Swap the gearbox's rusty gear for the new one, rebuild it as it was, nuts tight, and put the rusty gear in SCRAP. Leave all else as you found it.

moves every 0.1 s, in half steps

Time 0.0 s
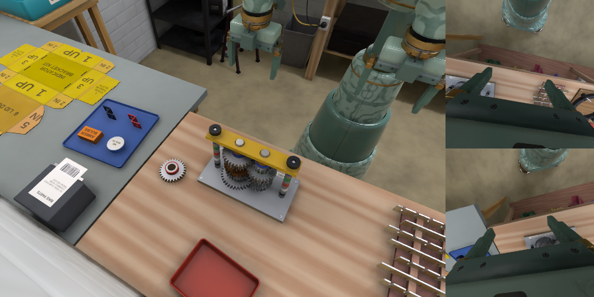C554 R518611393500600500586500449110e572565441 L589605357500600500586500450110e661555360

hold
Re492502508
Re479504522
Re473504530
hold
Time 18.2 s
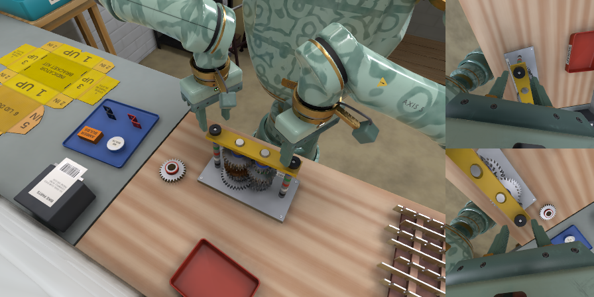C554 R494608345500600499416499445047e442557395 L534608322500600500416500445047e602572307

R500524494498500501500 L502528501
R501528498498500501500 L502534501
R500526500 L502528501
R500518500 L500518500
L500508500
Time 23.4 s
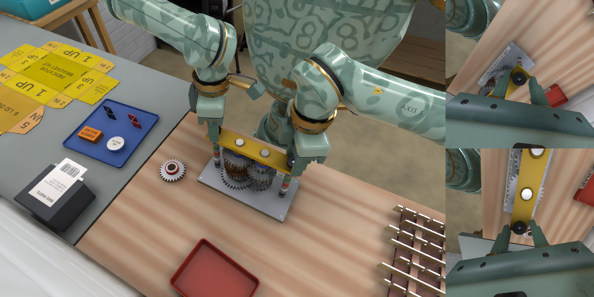C554 R493614344499600499481499402040e442554395 L534615322499600499493499400040e604571306

R500498500500612500500e499534504 L501498502499612498500e494532510
R501500502500612500500 L501500502499612498500
R501500502500612500500 L500500500500612500500
R500500500500612500500 L500500500500612500500e495534512
R502500499500612500500 L500498500498612501500
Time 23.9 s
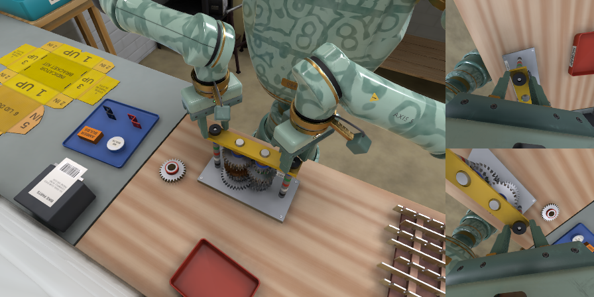C554 R493614344500600499407499464040e442562396 L534615322500600500411500454040e603579309

R502500499500612500500 L501500502498614501500e496514507
R500498500500612500500 L501498502500614500500e501500502
R501500502500612500500 L501500502500612500500e499496498
R501500502500614500500 L500500500500612500500e499498498
R502500499500614500500e506518500 L500498500498614501500e500500500
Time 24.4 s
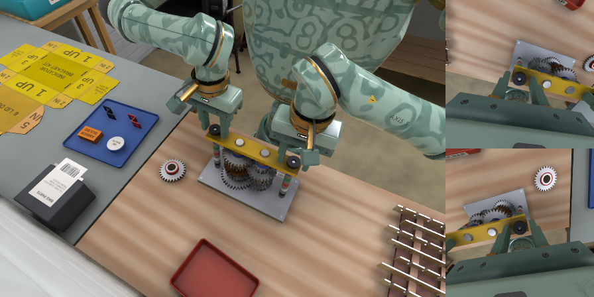C554 R493614344500600498421501561040e443571397 L534615323500600500414500551040e603581309

R502500499500612500500e501500498 L502498499498612501500e501502502
R501500502500612500500e499494498 L502498501500612500500e500500500
R501498502502612499500e499496498 L501500502499612498500e500498500
R500498500502612499500e499498498 L500498500500614500500e498500501
R500500500500612500500e502500499 L500498500500614500500e501502502
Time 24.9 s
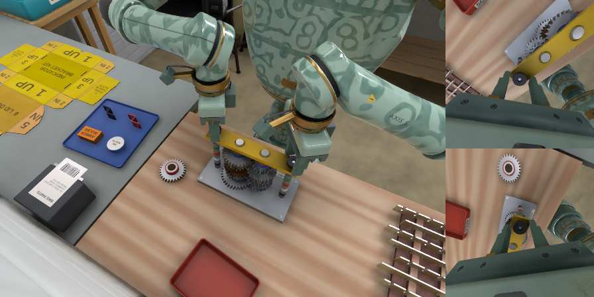C554 R493614344500600498509502600040e444570396 L534615323500600499498501600040e602581310

R501500502500614500500e500502500 L500500500500614500500e500500500
R501498502500614500500 L501500502500612500500
R501500502500606500500 L501500502500604500500
R502500499500568500500 L500498500500568500500
R502500499500526500500 L500498500500528500500
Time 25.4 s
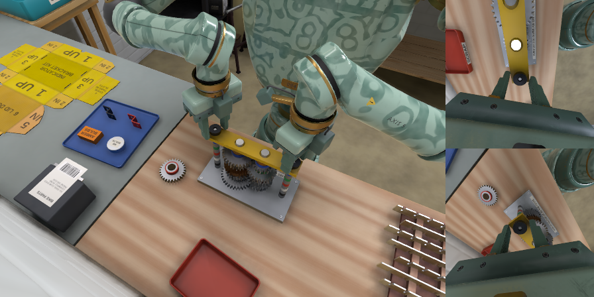C554 R494614344499600498584502555040e445574397 L534615322499600500577501564040e602584311

hold
L501500502
hold
hold
L501500502
hold
L501500502
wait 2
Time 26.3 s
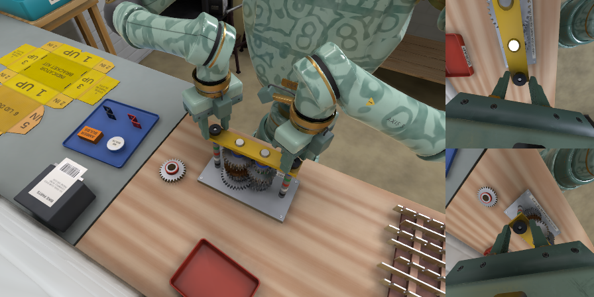C554 R494614344499600498585502553040e445574396 L534615323499600500578501562040e602584311

R501498502500500500460 L501500502500500500460
hold
hold
hold
R500498500500476500500 L501498502500474500500
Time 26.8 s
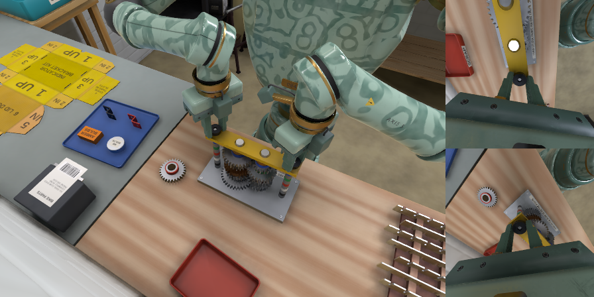C554 R494614344499600498584502554027e445574397 L534615323499600499577501563027e602584311

R500498500500432500500 L501498502500430500500
R500498500500398500500 L501498502500398500500e507470486
R500498500500386500500 L501498502500388500500
R500498500500384500500 L501498502500386500500
R498498501500384500500 L501498502500382500500e507464488
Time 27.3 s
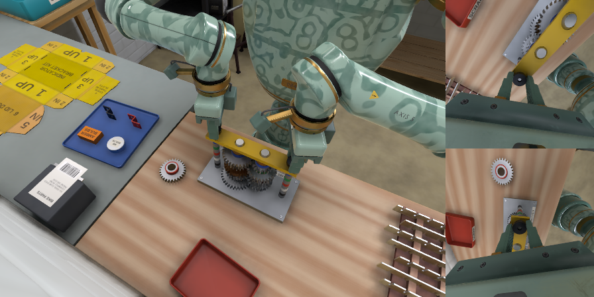C554 R494614344500600498508502600027e443567396 L534615323500600499497501600027e603577308

R498498501500384500500 L501498502500384500500
R498498501498384501500 L501498502500384500500
R499498498498384501500 L501498502500384500500
R499498498498384501500 L501498502500384500500e504470491
R499498498498384501500 L501498502501384502500
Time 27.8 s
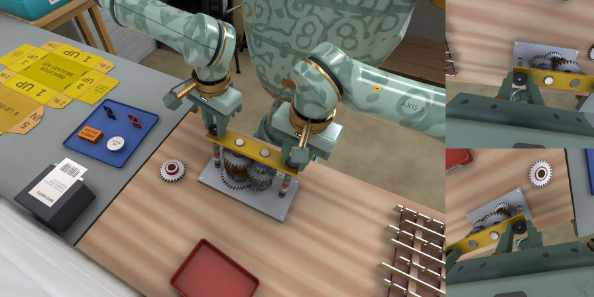C554 R494614344500600499418501558027e442558395 L534615322500600499412500548027e604568305

R499498498498384501500 L501498502501384502500
R499498498498384501500 L501498502501384502500
R499498498498384501500 L501498502501384502500
R499498498498384501500 L499498502501384502500e501474498
R499498498498382499500 L499498502501384502500
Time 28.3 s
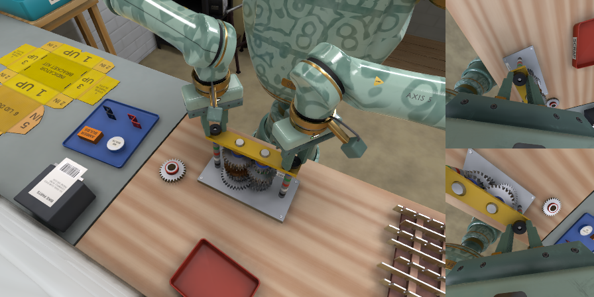C554 R493614344499600499409499460027e442550395 L534615322500600500414500449027e604560304

R501498498498382499500 L499498502499384502500
R501498498498384499500 L499498502499384502500
R501498498498384499500 L499498502499386502500
R502498499498382499500 L499498502499384502500
R502498499499384498500 L499498502499384502500
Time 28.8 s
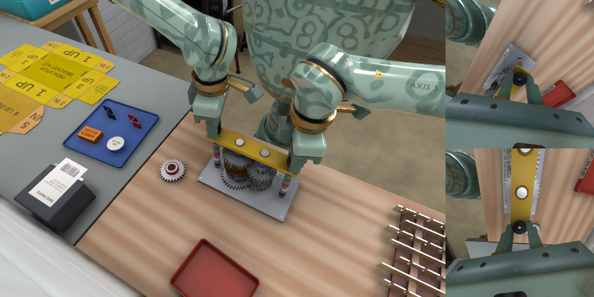C554 R493614344499600499489499401027e443544394 L535615323500600500501500400027e604551303

R502498499500384500500 L499498502498384501500
R502498499498384501500 L499498502498386501500e494472502
R502498499499386498500 L499498502498386501500
R502498499499384498500 L499498502498384501500
R502498501498384499500 L499498502498384501500
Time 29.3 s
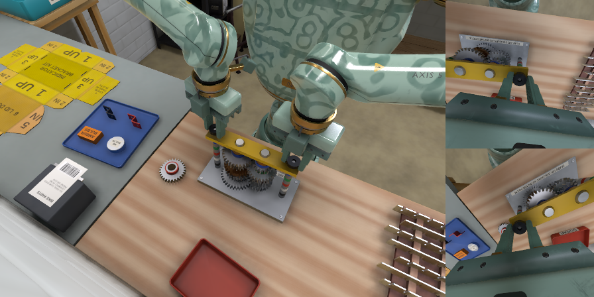C554 R493614344499600498580500440027e444538393 L534615323500600500586500450027e603543304

R502498501498386499500 L499498502498386501500
R501498502498386499500 L499498502500386500500
R501498502499410498500 L499498502500410500500
R501498502499454498500 L500498500500454500500
R501498502499486498500 L501498502500486500500
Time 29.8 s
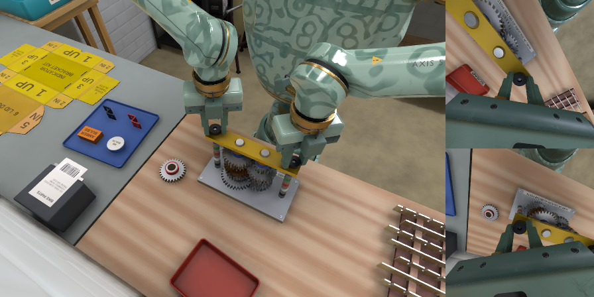C554 R494614344499600498600501508027e446534393 L534615323500600500598501519027e601536305

hold
hold
R501498502499512498513 L501498502500512500513
R501498502499528498500 L501498502500528500500
R501498502499562498500 L501498502500562500500
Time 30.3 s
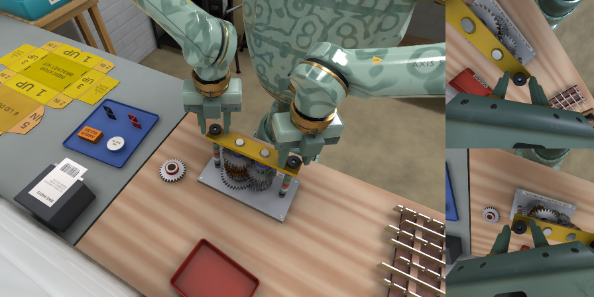C554 R494614344499600498600501494040e445535393 L534615323499600500600501505040e601537305

R500500500500594500500 L500498500498594501500e507534494
R500500500500610500500 L500500500498608501500
R501500502500612500500 L502500499499612498500
R501498502500612500500 L500500500499614498500
R501500502500614500500 L501500502500614500500
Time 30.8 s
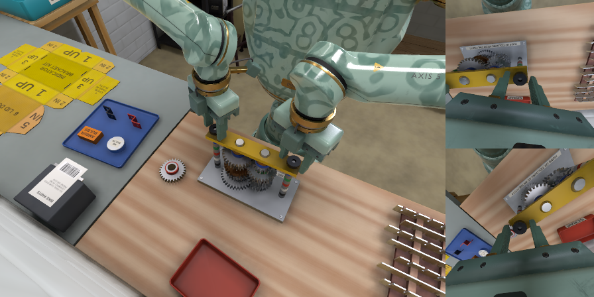C554 R493614344499600498550499414040e444539393 L534615323500600499559500420040e603545304

R500500500500614500500 L501500502500612500500
R500500500500612500500e493528504 L500500500500612500500
R501500502500612500500 L500500500500612500500
R501500502499612498500 L502500499498612501500
R501498502500612500500 L502500501498614499500
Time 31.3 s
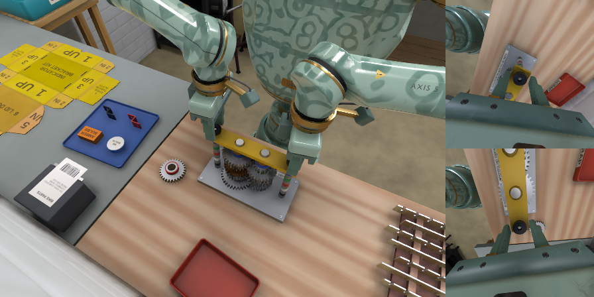C554 R493614344500600498453498412040e443545394 L534615323499600499464499407040e604553303

R501498502500612500500 L501500502498614499500e501538502
R500500500500614500500 L498500501500614500500
R500500500500612500500 L500500500500612500500
R502500499500612500500 L502500499500612500500
R502500501500614500500 L501500502500612500500
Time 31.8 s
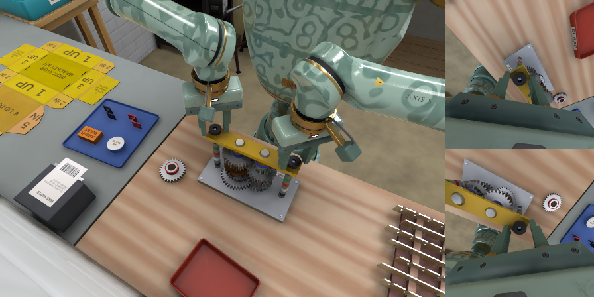C554 R494614344500600498400499494040e442551395 L534615323500600500402499483040e605561304

R501500502500612500500 L501500502500612500500
R501498502500612500500 L501500502498612501500
R500498500500612500500 L500500500498612501500e498534507
R501500502500612500500 L500500500500612500500
R501500502500612500500 L500500500499612498500
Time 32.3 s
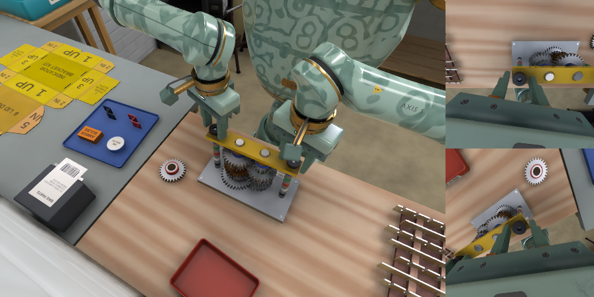C554 R493614344500600498442501582040e441559396 L534615323500600500433500574040e604569306

R500500500500612500500 L501498502498614501500
R502500499500612500500 L501500502500614500500e497538511
R502500501500612500500 L501500502500612500500
R501500502500614500500e507540502 L500500500500612500500
R500500500500612500500 L500500500500612500500
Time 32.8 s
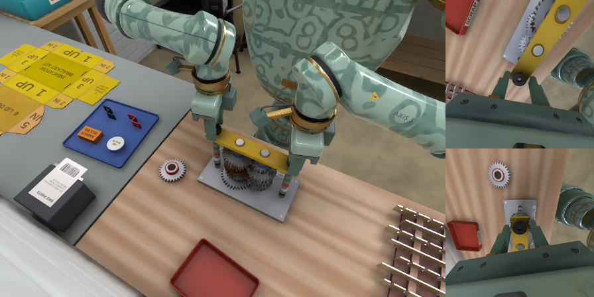C554 R493614344499600498540503592040e443567396 L534615323499600500529500596040e603578308

R501500502499612498500 L500500500499614498500
R500498500500604500500 L501498502498606501500e492532517
R501500502500568500500 L501500502500566500500
L502500501500526500500
hold
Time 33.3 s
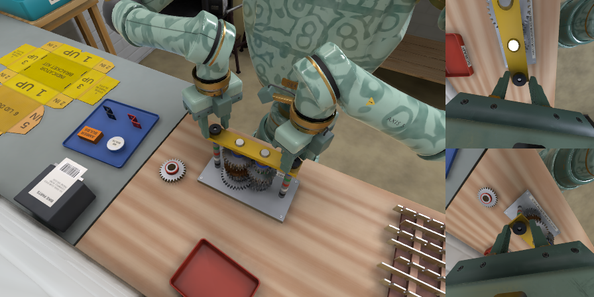C554 R493614344499600497585502553040e444573397 L534615323499600499579501562040e602584311

R500498500
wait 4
R501498502
hold
hold
hold
R500500500500500500460 L500500500500500500460
hold
